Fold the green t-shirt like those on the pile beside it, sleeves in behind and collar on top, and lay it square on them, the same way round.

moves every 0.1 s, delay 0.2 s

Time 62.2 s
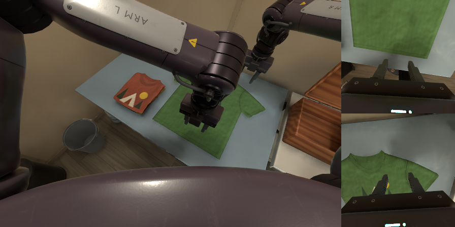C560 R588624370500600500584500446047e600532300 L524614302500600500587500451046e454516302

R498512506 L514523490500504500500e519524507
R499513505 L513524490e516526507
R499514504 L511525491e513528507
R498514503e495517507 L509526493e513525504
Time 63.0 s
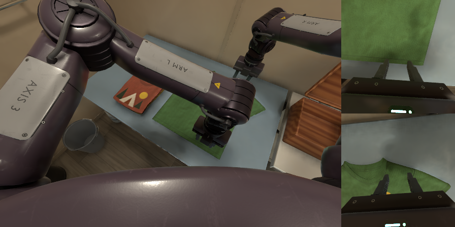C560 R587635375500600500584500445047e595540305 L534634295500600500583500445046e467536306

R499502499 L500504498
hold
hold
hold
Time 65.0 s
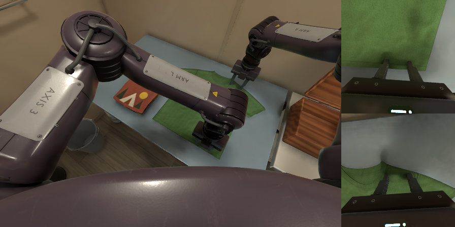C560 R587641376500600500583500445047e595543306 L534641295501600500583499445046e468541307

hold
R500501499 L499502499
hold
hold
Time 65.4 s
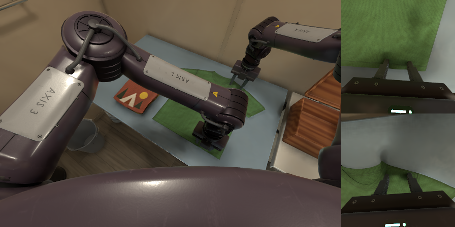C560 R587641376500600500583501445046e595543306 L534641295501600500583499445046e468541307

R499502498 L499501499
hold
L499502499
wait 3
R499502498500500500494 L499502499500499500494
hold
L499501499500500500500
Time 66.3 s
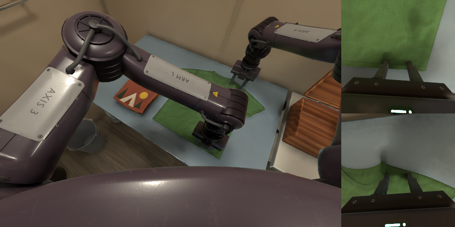C560 R587641376500600501583501445046e595544306 L535641295500600500584500445046e468541307

R499501498
hold
R500502499
R500502498500500500495 L499502499500500500495
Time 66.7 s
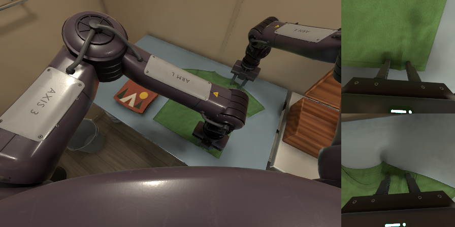C560 R587641376500600501583501445040e595543306 L535641295500600500584500445041e468541307

R499501498
L499501499
R499502498
R499502498500500500495 L499501499500500500495
L499502499
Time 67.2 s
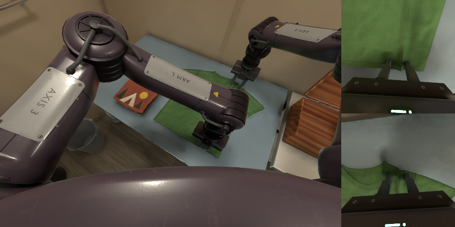C560 R587641376500600501583501445035e595543306 L535641295500600500584500445036e468541307

hold
hold
R500502498500500499495 L499501499500500500494
hold
hold
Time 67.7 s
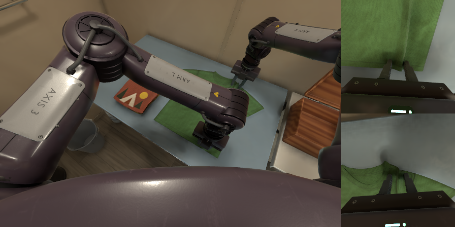C560 R587641376500600501583501445026e595543306 L535641295500600500584500445026e469541307

L498502499
R500502498500500500495 L498502499500500500495
hold
hold
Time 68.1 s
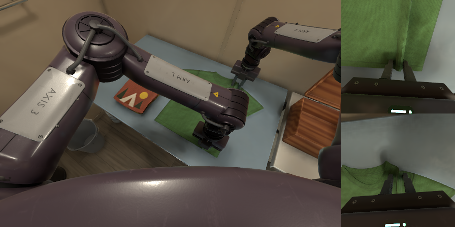C560 R587641376500600501583501445021e595543306 L535641295500600500584500445020e468541307

hold
R499502499499500500494 L499502499500500500495
hold
hold
R500502498
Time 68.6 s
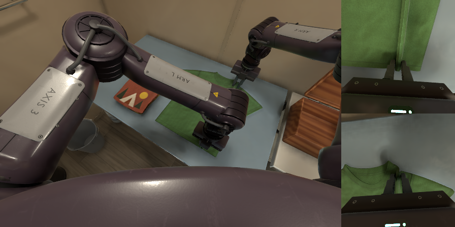C560 R587641376500600500583500445015e595544306 L535641295500600500584500445016e468541307

R500502498500500500495 L499502499500500500494
hold
hold
hold
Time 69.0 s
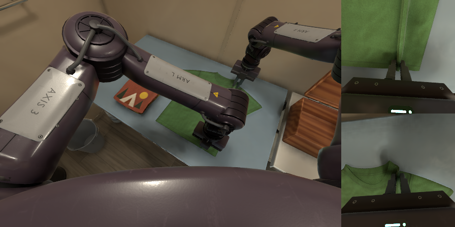C560 R587641376499600500583501445011e595544306 L535641295500600500584500445011e468541307

R499502498500499499497 L499502500500500500497
hold
R500502498500500500500 L498502499
hold
R499502498500500500495
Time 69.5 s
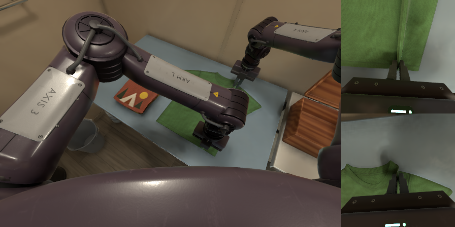C560 R587641376500600501584500445006e595544306 L535641295501600500583500445007e468541307

L498503499
hold
hold
R500502498
hold
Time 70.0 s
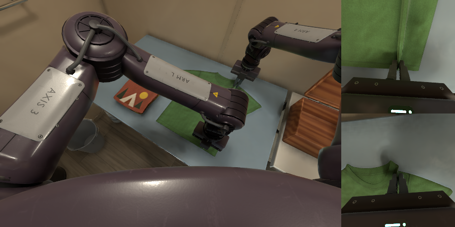C560 R587641376500600501584501445004e595543306 L535641295501600500583499445007e468541307

hold
L498502500
hold
hold
L498503499
hold
hold
hold
hold
L498502499
hold
hold
L498503499
hold
hold
hold
hold
hold
hold
hold
L498502499
hold
hold
R500501498 L498503499
hold
R500502498
hold
hold
hold
hold
hold
hold
hold
hold
L498502499
hold
hold
L498503499
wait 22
L498502499500499500497
hold
hold
hold
hold
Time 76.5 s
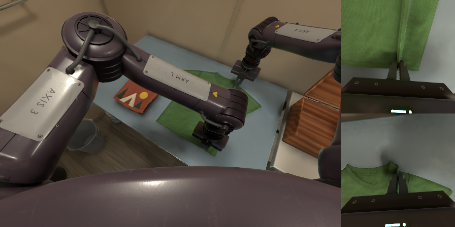C560 R587641376500600501584501445004e595543306 L535641295501600500584499446004e468541307

L498502499500500501497
hold
hold
hold
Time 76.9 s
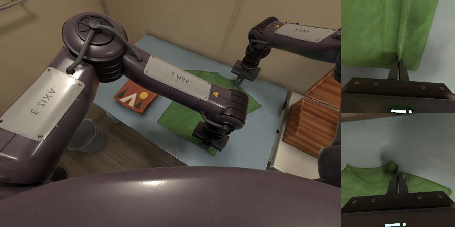C560 R587641376500600501584501445004e595543306 L535641295500600500584500446003e468541307

R500501498 L498501500
R500497498e496498503 L498497500e500496500
R500489498e496490503 L499490499e500489500
R499481499e496484502 L499482498e499483501
R498475498e497481502 L499476498e499480500
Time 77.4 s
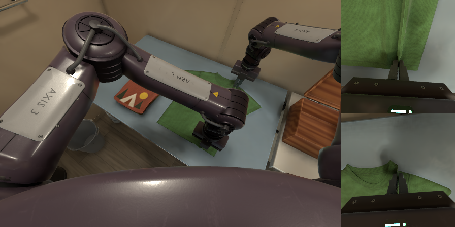C560 R587641376500600500584500445004e595543305 L534641295500600500584500446003e468541307

R499476498e497482502 L499476499e499480500
R499480498e496485503 L499481499e500482500
R499482498e496485503 L499482499e500483500
R499482499e496485503 L499482499e500483500
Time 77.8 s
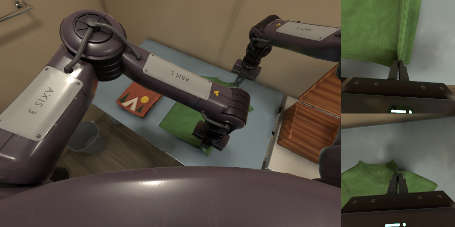C560 R587640376500600501584501445004e595543305 L534640295500600500584500446003e468540307

R499482499e496485503 L499482499e500483500
R499482498e496485503 L499483499e500484500
R499482498e496486503 L499483498e500484500
R499482498e496486503 L499483498e500484500
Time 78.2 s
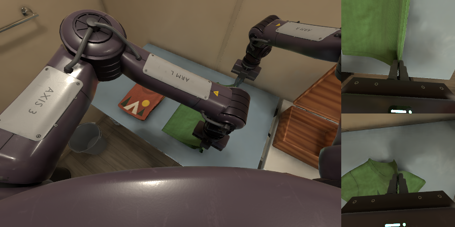C560 R587640376500600501584500445004e595542305 L534640295500600500584500446003e468540307

R500483498e496486503 L499483499e500484500
R500483499e496486503 L499483499e500484500
R499482499e496486503 L499483499e500484500
R498483498e496486503 L499483499e500484500
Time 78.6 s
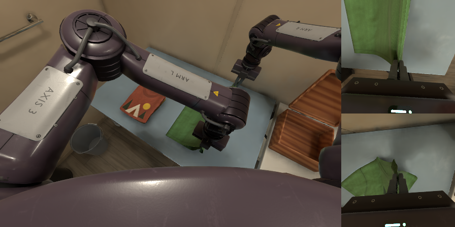C560 R587640376500600501584501445004e595542305 L534640295500600500584500446003e468540307

R499483498e496486503 L499484499e500485500
R500483498e496487503 L499484499e500485500
R499482498e496487503 L499483499e500484500
R499484498e496487503 L499484499e500484500
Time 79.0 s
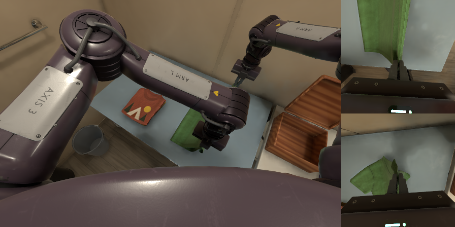C560 R587640376500600500584500445004e595542305 L534640295500600500584500446003e468540307

R499487498e495488504 L499487498e501487500
R499492499e494493504 Le501492501
R499497499 L499498499
hold
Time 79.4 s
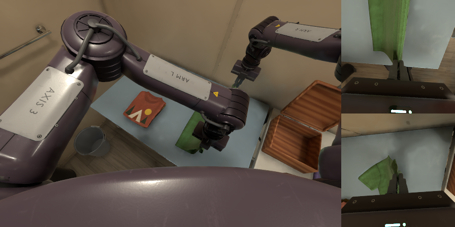C560 R587642376500600500584500445004e595544306 L534641295500600500584500446003e468541307

hold
hold
hold
hold
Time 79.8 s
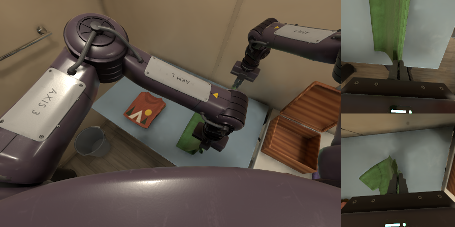C560 R587642376500600500584500445004e595544305 L534642295500600500584500446003e468541307

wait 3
R499497497 L498498499499501500500
R500495496500501500500 L498496498
R501492495500502500500 L497493498500501499500
R501489494500502500500 L495490498501502500500
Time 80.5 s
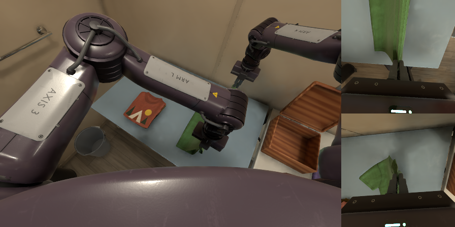C560 R587641375500600500583501445004e596543305 L534641295500600499583500445003e468541307

R502486493500503499500 L494488498500503500500
R503485492500503499500 L494486498500504500500
R503484491500503500500 L493484497500504500500
R504483490499504500500 L493483497500504500500
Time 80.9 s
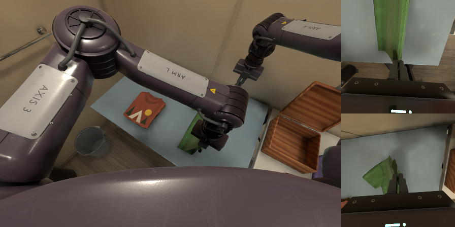C560 R589636373500600501581500441004e599540302 L532636294500600500581499441003e465538307

R504482490499504500500 L493483498500504500500
R503482490500504500500 L493484498500504500500
R503482490500504500500 L493483499500504500500e495488498
R503483490500504500500 L493483499500503500500
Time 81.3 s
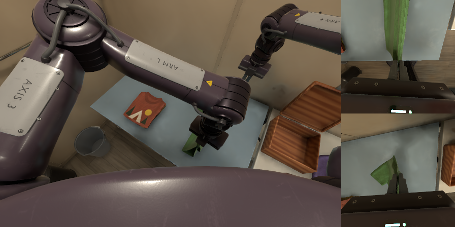C560 R591629369500600500578500437004e603537298 L530629294501600500577499436003e461534307

R503483490500504500500 L494483498500504500500
R503482490500504499500 L493483498499504500500
R503483490500504499500 L493483498500504500500
R502483489500504500500 L494484499500504500500e495483495
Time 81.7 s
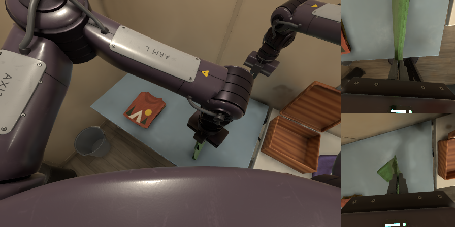C560 R592621366500600500574500432004e607534294 L527622294501600499574499432003e458529307

R502483489500503500500 L494484499500504501500e496476492
R503483489500503500500 L494483498500503500500e495483494
R503482490500504500500e501489495 L494483498500503500500e492489497
R502483490499504500500e500487495 L493483499500504500500e492492497
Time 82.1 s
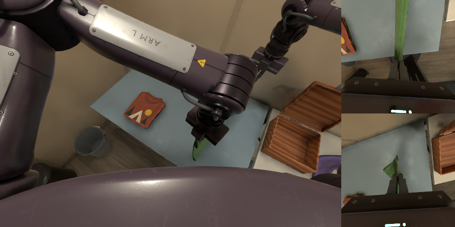C560 R594614361500600500570500429004e610532290 L525615294500600500570500428003e455521304

R502483490500504500500e501490494 L493483500500504500500e493491497
R502483489500504500500 L494484500500504500500e493490496
R503482489500504500500 L495484498500504500500e495485492
R503483489500504500500e500491494 L495484498500504500500e495481490
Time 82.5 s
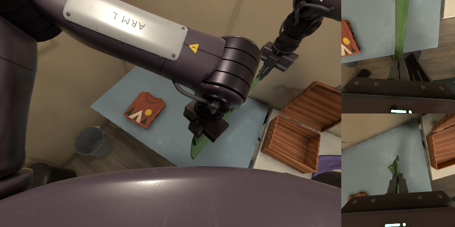C560 R596607357500600500566500424004e612527286 L523607294501600500565499424003e451517303

R502483489500504500500e498486494 L494483499500504500500e494484491
R501483489500504499500e498486494 L493483499500504500500e493489494
R501484490500504499500e498487494 L494484500500503500500
R501485491499503500500e498489494 L495486500500503500500
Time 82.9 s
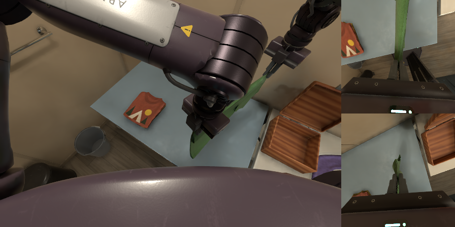C560 R597600353500600500561500421004e613522282 L520600294500600500561500421003e448510299

R502487492499502500500e497490495 L496488499500503500500
R501489493500502500500e498492496 L496490499500502500500
R500492494500502500500e498494497 L497492499500502500500
R500494495e498496499 L498495499
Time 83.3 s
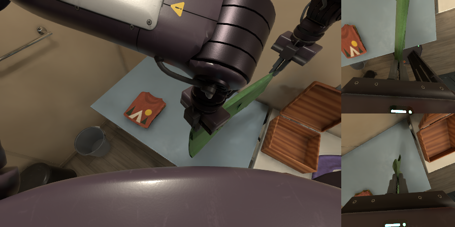C560 R598595350500600500558500419004e613518278 L519595295500600500558499418003e446507297

Re498498501 L498497499
hold
hold
hold
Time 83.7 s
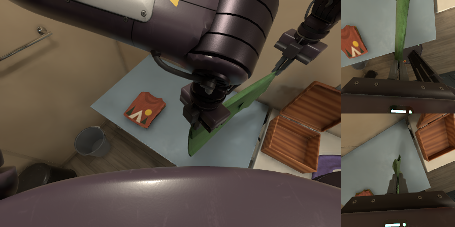C560 R598593350500600500557500418004e613517277 L519593295500600499557499418003e445506297

hold
hold
L499500497
hold
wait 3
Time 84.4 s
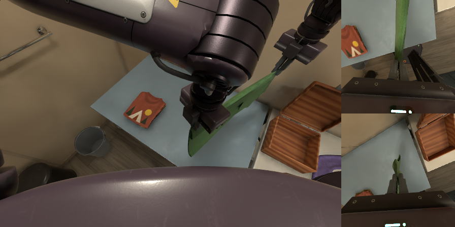C560 R598593350500600500557500418004e613517277 L519594294500600500557499418003e445506297

hold
R498500499 L498500499
R498501501 L497501500
R497502502 L496503502
R496503503501501500500 L496504503
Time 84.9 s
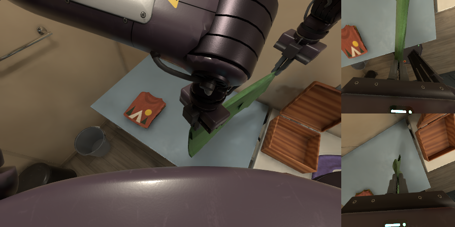C560 R598594350500600500557500418004e612517278 L518594295500600499557499418003e445507297

R495504504 L495505504
R495505504 L495506505
R494507506 L494507506
R494508507 L493508507
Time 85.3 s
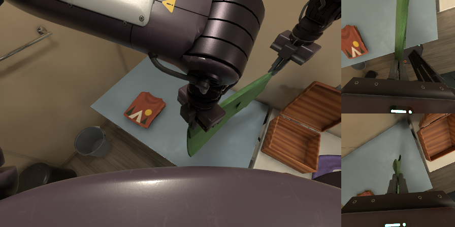C560 R597596352500600500557500418004e612518280 L517597297500600499557499418003e444508298

R493509508 L493509507
R492510508 L493510508
R492510508 L492510508
R493509508 L492509508
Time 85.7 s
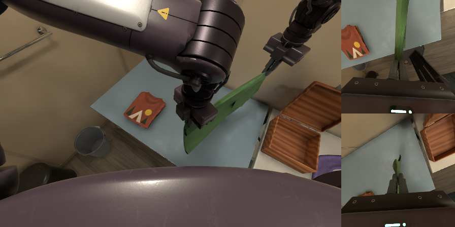C560 R594601356500600500557500418004e609519284 L514601301500600499557499418003e442510300

R493509508 L492510508501500500500
R492509508 L492510508
R493509508 L492510508
R493510509 L492510509
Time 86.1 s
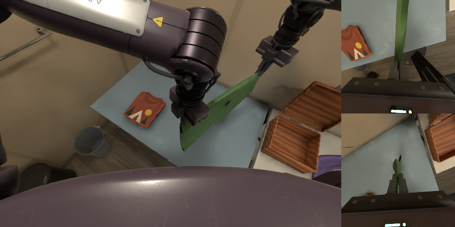C560 R591605360500600500557500418004e606520288 L511606305500600500557500418003e440512301

R492510509 L493510508
R492509508 L492510508e499502501
R492509508 L492509508
R493509508 L492509508
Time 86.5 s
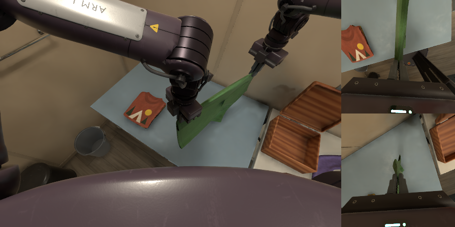C560 R588610365500600500557500418004e603522293 L508610309500600500557500418003e438514302

R493510508 L492510508
R492510508e490511513 L492510509
R492509508e490512513 L492511509
R493509508 L492510508
